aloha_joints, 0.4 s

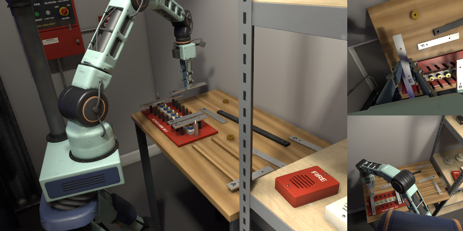R joints -34 37 14 81 -10 63 38, 449 390 108, 1 0 -100, 21 -98 0, 24. Torso joints 335. Base. Camera 109 -840 577, 19 88 -44, 96 -25 -10
[-0.594, 0.654, 0.242, 1.406, -0.172, 1.093, 0.659, 0.17, 0.335, 0.000, 0.000, 0.000]

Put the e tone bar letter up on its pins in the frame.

[-0.570, 0.417, 0.262, 1.793, -0.134, 0.952, 0.682, 0.12, 0.335, 0.000, 0.000, 0.000]
